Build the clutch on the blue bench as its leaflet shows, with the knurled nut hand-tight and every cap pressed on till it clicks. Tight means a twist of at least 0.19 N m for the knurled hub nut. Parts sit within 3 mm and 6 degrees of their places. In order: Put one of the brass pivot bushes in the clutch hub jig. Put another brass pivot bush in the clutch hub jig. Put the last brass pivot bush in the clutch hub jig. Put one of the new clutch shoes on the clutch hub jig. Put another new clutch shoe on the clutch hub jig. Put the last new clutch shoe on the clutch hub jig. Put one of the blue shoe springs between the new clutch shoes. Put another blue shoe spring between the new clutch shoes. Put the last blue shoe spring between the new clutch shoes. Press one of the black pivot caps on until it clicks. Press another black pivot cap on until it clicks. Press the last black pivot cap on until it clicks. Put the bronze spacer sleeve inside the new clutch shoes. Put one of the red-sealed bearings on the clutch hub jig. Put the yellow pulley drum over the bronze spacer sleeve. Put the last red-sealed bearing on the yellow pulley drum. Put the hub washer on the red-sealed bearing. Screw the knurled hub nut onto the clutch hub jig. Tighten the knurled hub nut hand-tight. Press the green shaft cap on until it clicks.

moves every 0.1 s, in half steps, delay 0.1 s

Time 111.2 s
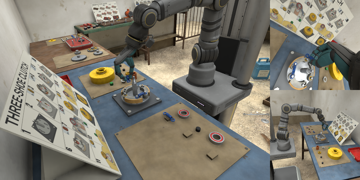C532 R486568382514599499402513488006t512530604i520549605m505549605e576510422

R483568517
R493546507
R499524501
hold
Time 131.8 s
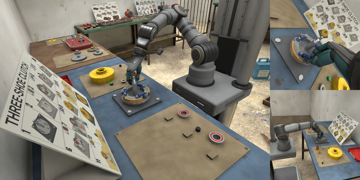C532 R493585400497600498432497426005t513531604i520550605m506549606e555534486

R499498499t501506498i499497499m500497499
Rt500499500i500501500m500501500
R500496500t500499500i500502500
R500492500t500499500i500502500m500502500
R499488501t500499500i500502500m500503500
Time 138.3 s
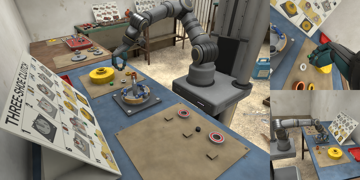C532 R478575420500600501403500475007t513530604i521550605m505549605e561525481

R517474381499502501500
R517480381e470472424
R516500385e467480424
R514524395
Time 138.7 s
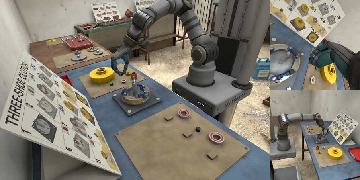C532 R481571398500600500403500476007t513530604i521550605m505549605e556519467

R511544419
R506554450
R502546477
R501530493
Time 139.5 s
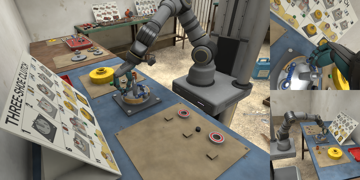C532 R483581382500600500403500476007t513530604i521550605m505549605e550517455

hold
hold
R499504501497500506500
R500508503496500510500
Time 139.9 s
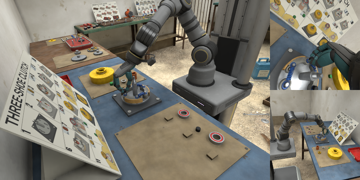C532 R483581382500600500403500476007t513530604i520550606m505548605e550517455

R503512503
R501512501499500504500
R500512500
R500510500
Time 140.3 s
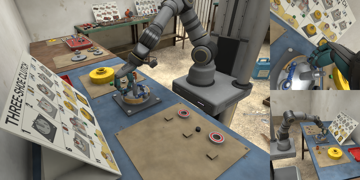C532 R483583382496600498403495476007t513529604i520550606m505548605e552516455

hold
hold
hold
R499502501t501512496i498492497m500496498
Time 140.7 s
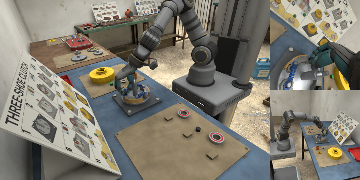C532 R483584382495600498403495476007t513529604i520550606m505548605e552516454

R499504501t502520492i498488495m500492496
R499508501t502522490i497487494m500491495
R500510500t502523490i497486494m500490495
R500512500
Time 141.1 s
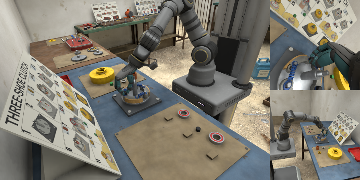C532 R483584382495600498403495476006t512530604i520549605m505548605e552516454

R500514500t503522491
R500516500
hold
R500508500
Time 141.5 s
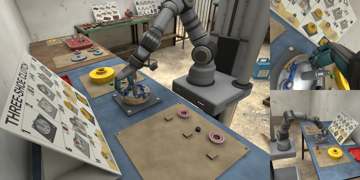C532 R483585382495600498403495476006t512530604i519549605m505548604e552516454

R500502500
R500496500
R500494500
R500494500
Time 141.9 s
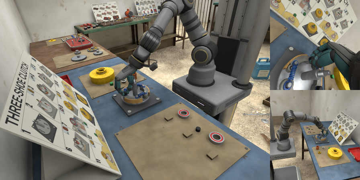C532 R483585382495600498403495476006t511530604i519549605m505548605e552516454

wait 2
Rt503517493i499489496m499492496
Rt501506498i500496499m500497499
Rt500499500i500501500m500501500
R499496499t500499500
R499494499t500498500i499502500m500502500
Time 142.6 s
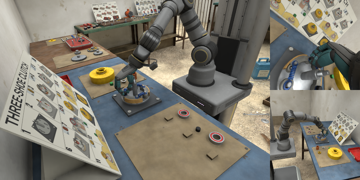C532 R483585382495600498403495476008t512529604i520550606m505549605e552516454

R501488499t500498500i499502500m500503500e499502507
R511474494500494500500t500495500i499506500m500506500
R524462484500484500500t501495500i500504500m500506500
R551468463501470499500
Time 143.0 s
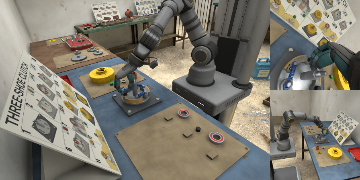C532 R484581381495600498404495474016t511525604i519555606m505554605e553516456

R577480446501456499500i501501500
R595496433501444499500e484516523
R599502428501436499500e471524522
R600506427501432496500
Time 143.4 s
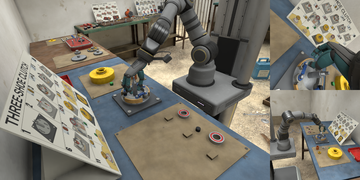C532 R496578373496600498412496453021t512522604i520556606m505557605e553516458

R603508427501430496500
R603510427501428496500
R603510427501428499500
R600510427501430499500
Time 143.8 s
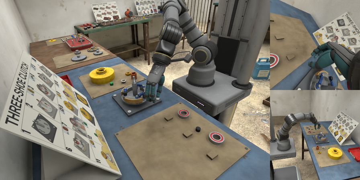C532 R514579360498600498439498421022t512522604i520557606m505557605e546521459

R600512427501432499500
R599516428503436497500e445538442
R595518433501442499500e450536436
R575524447501454499500
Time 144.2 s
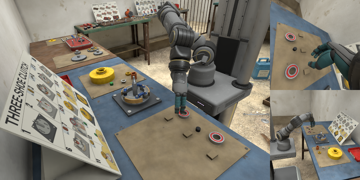C532 R532582347499600499477499403022t512522604i520557606m505557605e536527452

R554528463500468500500
R528522480500482500500
R511514491
hold
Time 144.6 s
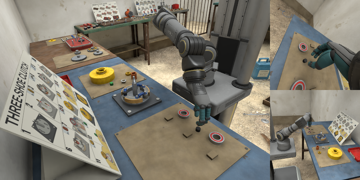C532 R543586339499600500500500400022t512522604i520557606m505557605e531531443

hold
hold
R499514501
R499530501
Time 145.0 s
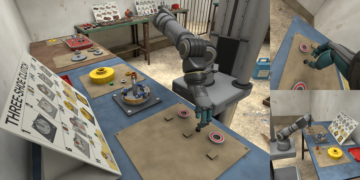C532 R544587339500600500501500400022t512522604i520557606m505557605e531531443

R499540501
R499540501
R500530500
R500520500
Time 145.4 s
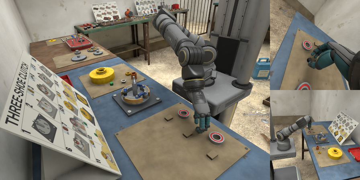C532 R544594339500600500501500400022t512522604i520557606m505557605e531532442

R499510501
hold
hold
hold
R500500500t500505500i500494500m500495500
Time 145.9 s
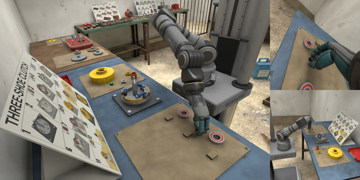C532 R544596339500600500501500400022t512522604i520557606m505557605e531532441

hold
Rt500505500i500494500m500495500
Rt500504500i500494500m500495500
Rt500504500i500494500m500495500
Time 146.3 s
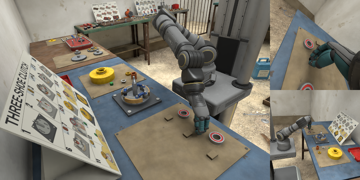C532 R544596339500600500501500400012t512527604i520551606m505552605e531532441

Rt500499500i500498499m500495500
Rt501502500i499497499m500499500
R499498501t501507498i499496499m500499499
R494486506499498499500t502512496i499494498m500498498
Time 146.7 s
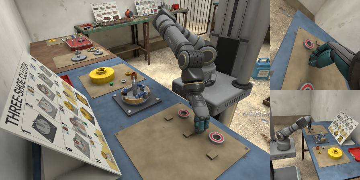C532 R544596339500600500501500400010t512526605i520548606m505549606e531532441

R486466514499492499500t501513496i499493498m500496498
R468454533500484500500e477536544
R446452556500472500500i498493498m500494498
R430458574500464500500
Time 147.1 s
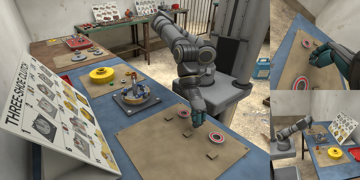C532 R540590343500600500507500400007t512529604i521548606m506549605e529534445

R421464583500458500500t502511497
R420470584501456499500
R420474584501454499500
R421474583503454500500e488556530
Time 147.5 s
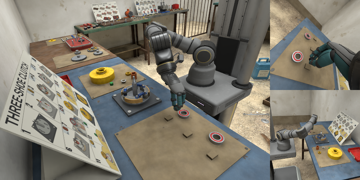C532 R527584357500600499532499405007t512529604i520548606m506549605e524547457

R421476585501454501500e491546519
R421478585501456501500e492536509
R419480585501458499500e493526502
R428490575501464499500e496520502
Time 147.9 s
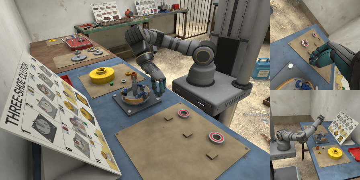C532 R513580372500600499556499417007t512529605i520548606m506548605e522556462

R443504559503472500500e496516499
R464514538501482501500
R482514519
R493508507t502510497m499496498
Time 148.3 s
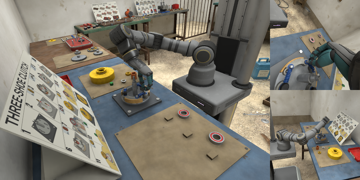C532 R504580382500600499569499427007t512529605i520548606m506548605e521559462

R499504501503500500500t502508498i499494498
hold
hold
Rm500497499
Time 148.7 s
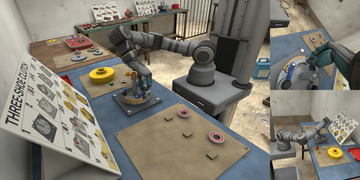C532 R503581382500600500569500428007t513528605i521548606m505548605e521559462

hold
R497502500500500497500
R497506500500500492500
R497510500498500490500
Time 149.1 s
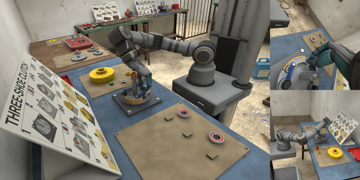C532 R503581382501600500569499428007t513528605i521548606m505548605e521559462

R500512500498500493500
R500512500
R500510500
Rt501509497m500496498
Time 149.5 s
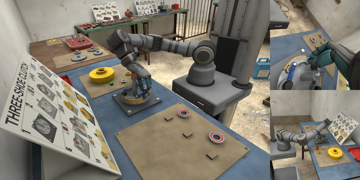C532 R503583382505600500569496428007t513528605i521548606m505548605e521561462

R500504500
hold
hold
hold
Rt502513496i497492497m500495498
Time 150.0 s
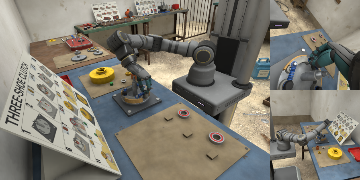C532 R503584382505600499569496428007t512528604i521548606m505548605e521562462

R499504501t502517494i497490496m500493497
R499506501
R499510501
R500512500t503519492i497489495m499491495
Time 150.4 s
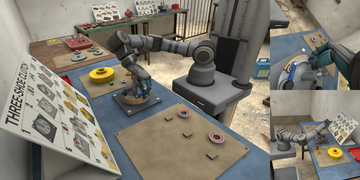C532 R503584382505600499569496428006t512529604i520547606m505548605e521562462

R500514500t503522491i497488495m499490495
R497516500t504524490i497487495m499489495
R497514500m500490495
R499508499501500499500
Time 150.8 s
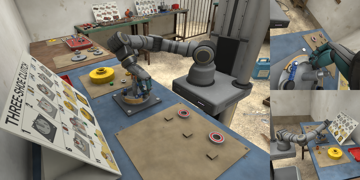C532 R503585382505600499569496428005t512530604i521547606m504548605e521562462

R499500499i496487494
R500496500
R500492500
hold
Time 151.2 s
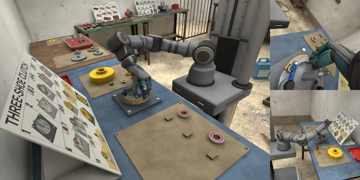C532 R503585382506600500569496428006t512529604i519548606m505548605e521562462

R499492499
hold
hold
hold
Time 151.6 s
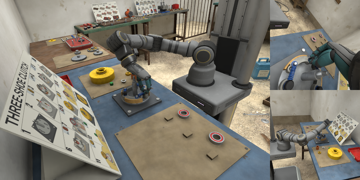C532 R503584382506600500569496428006t513530604i519548606m505548605e521561462

R500488500
R500478500
R500478500t502523490
hold
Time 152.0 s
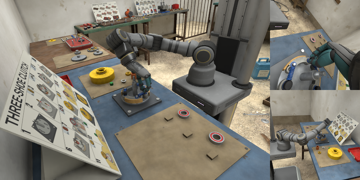C532 R503582382506600500569496428006t513530604i519548606m505548605e521561462

hold
Rt502520492i499487495m499491496
R500500500t501516494i499489496m500493496
R500502500
